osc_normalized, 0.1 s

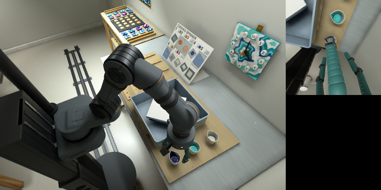R 425 -269 1009, 0 0 -100, 87 -48 0, 88. Base. Camera 233 -470 1737, 20 60 -77, 90 -42 -9

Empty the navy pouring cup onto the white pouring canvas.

[0.000, 0.006, -0.063, 0.000, 0.000, 0.000, -0.07, 0.000, -0.002, 0.000]
